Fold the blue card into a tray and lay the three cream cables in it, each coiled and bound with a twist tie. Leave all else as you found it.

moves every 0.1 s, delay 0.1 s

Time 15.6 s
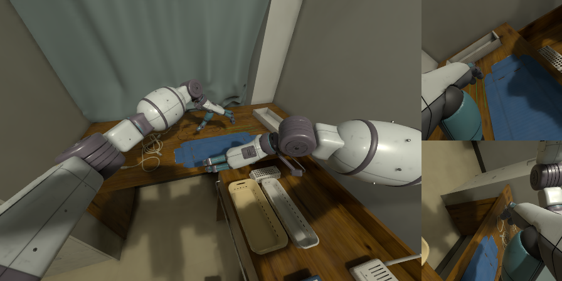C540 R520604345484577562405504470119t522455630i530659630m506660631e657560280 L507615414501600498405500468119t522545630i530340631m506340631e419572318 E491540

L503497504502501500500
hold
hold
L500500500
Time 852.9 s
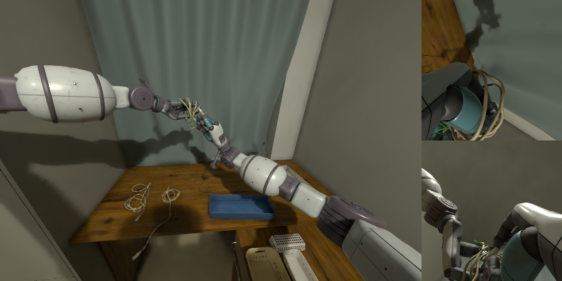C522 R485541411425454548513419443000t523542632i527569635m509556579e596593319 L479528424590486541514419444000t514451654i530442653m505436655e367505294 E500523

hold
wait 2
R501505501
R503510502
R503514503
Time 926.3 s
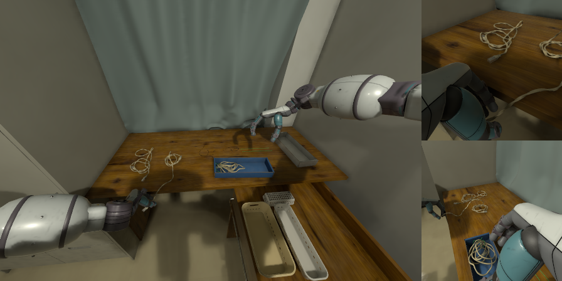C535 R566597398471587459419500558076t521510653i530606655m506606654e633524303 L422670352540586533576490436017t522462653i529424654m506424654e338563266 E500536

Lt500497500i500505500m500505500
Lt500497500i500505500m500505500
Lt499496500i500505500m500505500
Li500505500m500505500
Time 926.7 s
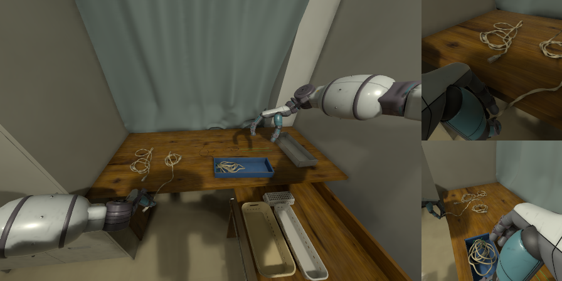C535 R566597398471587459419500558076t521510653i530606655m506606654e633524303 L422670352540586533576490436008t522458653i529429655m506430654e338563266 E500536

Lt499496500i500505500m500505500
Lt500496500i500506500m500505500
Lt500494500i500506500m500506500
Lt500493500i500506499m500506500
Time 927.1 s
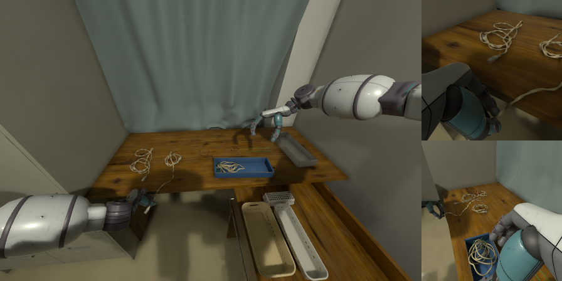C535 R566597398471587459419500558076t521510653i530606655m506606654e633524303 L422670352540586533576490436003t522457654i530433655m506434655e338563266 E500536

Lt500490497i500507497m500503498
Lt501478493i499514495m500508496
Lt503467487i499521491m501511494
Lt503463486i499522491m501511495
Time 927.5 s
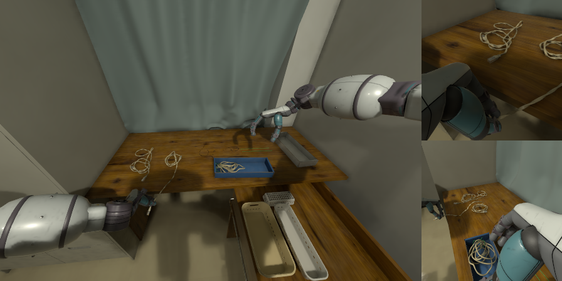C535 R566597398471587459419500558076t521510653i530606655m506606654e633524303 L422670352540586533576490436000t522457655i529437655m506439654e338563266 E500536

hold
hold
hold
hold
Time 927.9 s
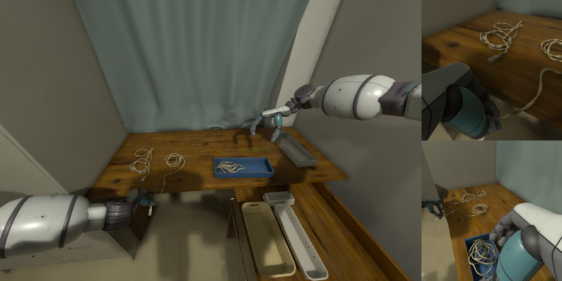C535 R566597398471587459419500558076t521510653i530606655m506606654e633524303 L422670352540586533576490436000t521456655i529437655m507440654e338563266 E500536

hold
hold
hold
L500499500
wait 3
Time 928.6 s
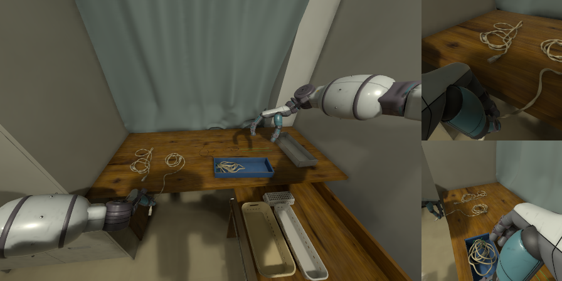C535 R566597398471587459419500558076t521510653i530606655m506606654e633524303 L422670352540586533576490436000t521456655i529437655m507440654e338563266 E500536

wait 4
L500482500
L500463500e493484488
L502454504501501499500e492481487
L504456508501502497500e494483489
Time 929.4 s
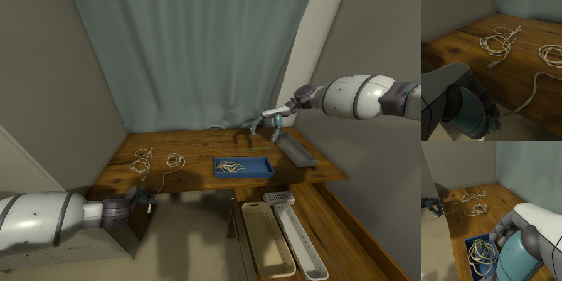C535 R566597398471587459419500558076t521510653i530606655m506606654e633524303 L422662352539586533576490436000t521456655i529437655m507441654e336560263 E500536

L506459515502503495500e495487490
L509457522503503494500e497488494
L509459523503504494500e498489496
L509459524503504493500e498488497
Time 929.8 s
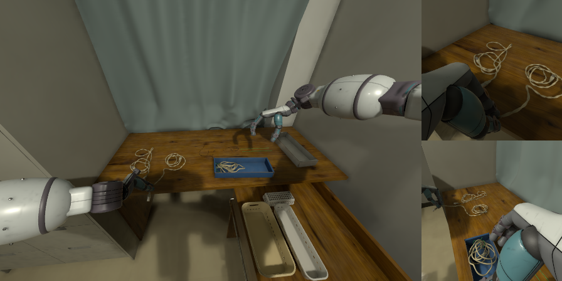C535 R566596398471587460419500558076t521510653i530606655m506606654e633524303 L424646357545583534573488433000t521456655i529437655m507441654e334553260 E500536

L510459524503504493500e499490499
L511458524504505493500e500488501
L511460523504505493500
L509461523504504493500
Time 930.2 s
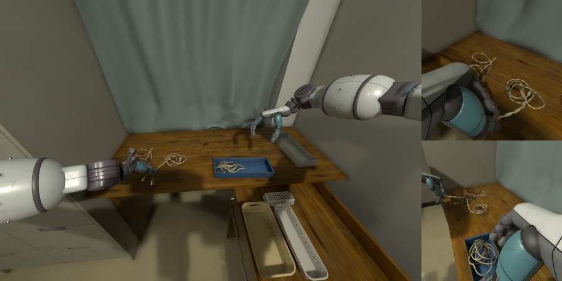C535 R566597398471587459419500558076t521510653i530606655m506606654e633524303 L430627368555576534567484428000t521456655i529437655m507441654e334549260 E500536

L506476514
L502491505
hold
hold
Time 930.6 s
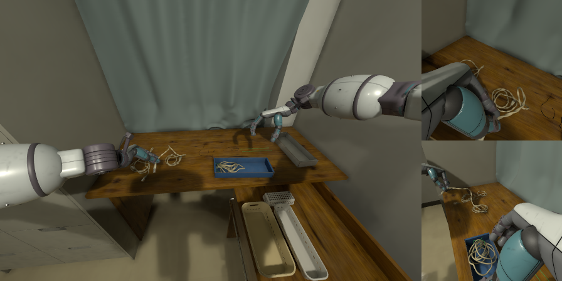C535 R566597398471587459419500558076t521510653i530606655m506606654e633524303 L433616374561571535564482425000t521456655i529437655m507441654e334546260 E500536

hold
hold
L500501500
hold
hold
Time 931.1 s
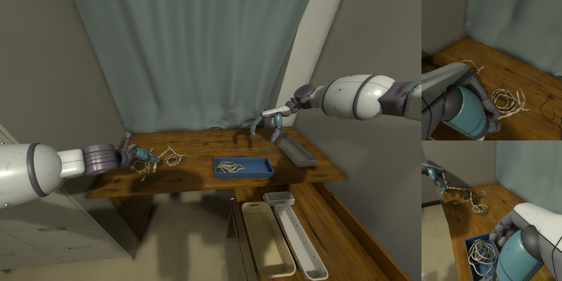C535 R566597398471587459419500558076t521510653i530606655m506606654e633524303 L432616374561571535564482425000t521456655i529437655m507441654e334547260 E500536

hold
L502483516504505498500
L505466533507510497500
L505456542509512497500e505487512
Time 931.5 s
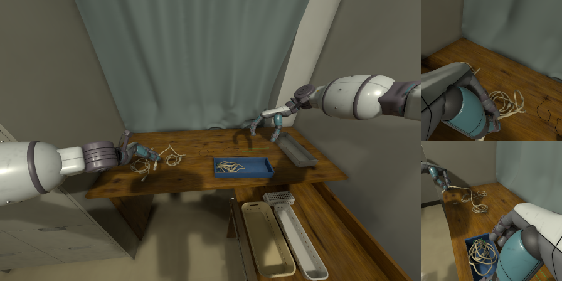C535 R566597398471587459419500558076t521510653i530606655m506606654e633524303 L433612379564569535560484422000t521456655i529437655m507441654e334546261 E500536

R500501501499500500500 L505456542509512497500
R498499500499501501500 L505455540509512497500
R494496500498502502500 L504455537509512497500
R489490500497504504500 L503453532508511496500e507482513
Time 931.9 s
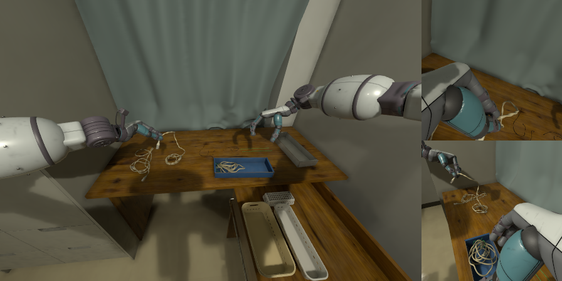C535 R565596398470586459419500559076t521510653i530606655m506606654e633524303 L436594395572563530544492411000t521456654i529437655m507441654e336541266 E500536

R484486500495506506500 L502452528507510495500e507479512
R478482499493508508500 L501451523506509494500e506479509
R473480499491509511500 L500451519505509494500e504493507
R467473500490511513500 L499447515505509493500e502507505
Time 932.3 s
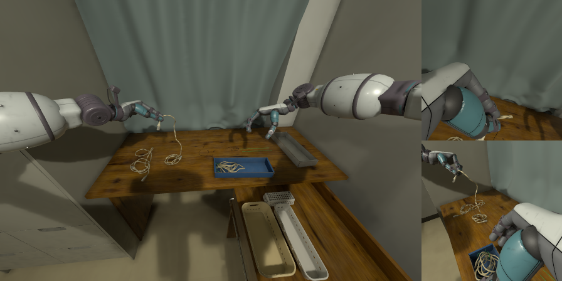C535 R557590397458579455425498566076t521510653i530606655m506606654e633523303 L437574406580555524531498405000t521456655i529437655m507441654e339533271 E500536

R463471500489513514500 L498447511503508492500e502512506
R459471498488514515500 L498448507502508492500e502508505
R460470498488514515500 L499445504502508492500e503503506
R464472498488513514500 L500443502502507492500e503499505
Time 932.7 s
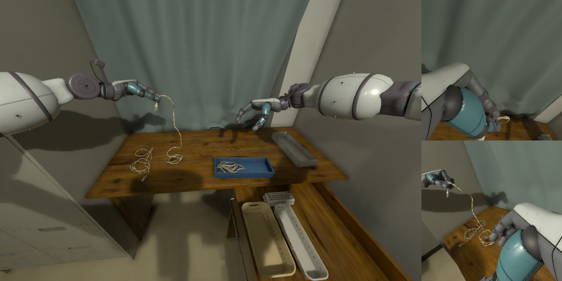C535 R540577397436561453439496579076t521510653i530606655m506606654e635524302 L437551410588545516519499402000t521456655i529437655m507441654e341536274 E500536

R468476498490512513500 L501444500502506492500
R473480499492510511500 L501442498502505492500
R477483499493509509500 L501441496501504492500
R482487499494507507500 L501439494501504492500e504488505
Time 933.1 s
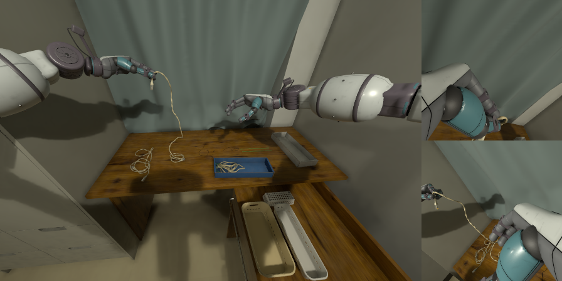C535 R527567397420542458453499588076t521510653i530606655m506606654e636524301 L437527410593535510510500401000t521456655i529437655m507441654e342535277 E500536

R486490498496505506500 L502438492501503493500
R492494499498503504500 L502435489501502493500
R496497499 L503435487500502493500e504485503
R499499500 L503435487500501493500e504481501
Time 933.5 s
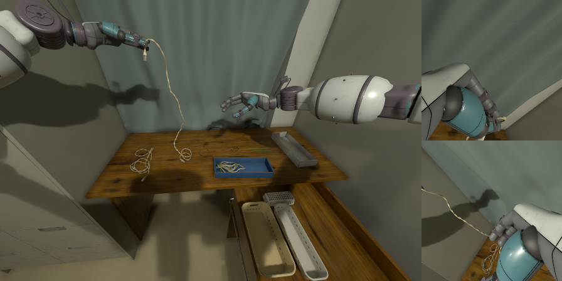C535 R521562397415534461458500591076t521510653i530606655m506606654e637524300 L438500406597525506506500400000t521456654i529437655m507441654e344530278 E500536

L503434486500501493500e505480502
L503434485501501493500e506480503
L503435486501501493500e507478503
L503433486501501493500
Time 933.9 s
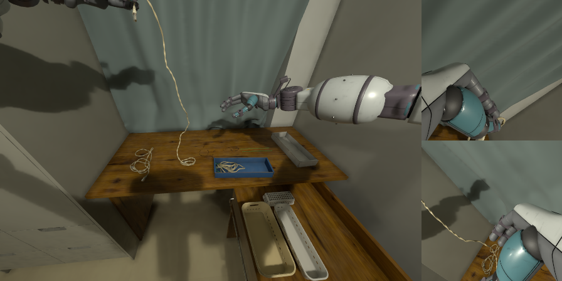C535 R521562397415534461458500591076t521510653i530606655m506606654e637524300 L439472400599516505505500400000t521456654i529437655m507441654e346522279 E500536

L502435486500501493500
L503434486500501493500e510476506
L503434486500501493500e512474503
L504434485500501493500e513474503
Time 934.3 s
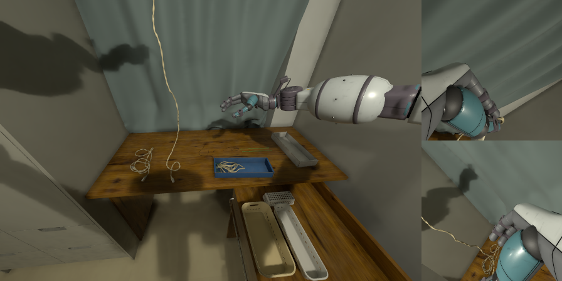C535 R521562397415534461458500591076t521510653i530606655m506606654e637524300 L440447395600507503503499400000t521456654i529437655m507441654e350512282 E500536

L503436486500500493500e515474506
L503434486501500493500e517472506
L503433486501501493500e519470505
L504434486500501493500e521469504
